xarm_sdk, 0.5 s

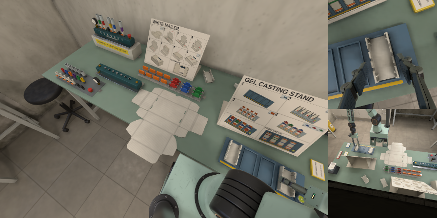R 244 -316 64, 40 -1 -91, -4 -100 -1, 64. Base. Camera -21 168 702, 45 25 -86, 48 -88 0
arm.set_servo_cartesian([244.0, -316.5, 64.3, -179.4, -23.8, -2.6])
arm.set_gripper_position(397)
base.move(0.0, 0.0, 0.0)

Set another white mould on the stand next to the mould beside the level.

arm.set_servo_cartesian([257.7, -297.9, 98.5, -179.6, -23.6, -1.5])
arm.set_gripper_position(434)
base.move(-0.1, 0.1, 0.0)
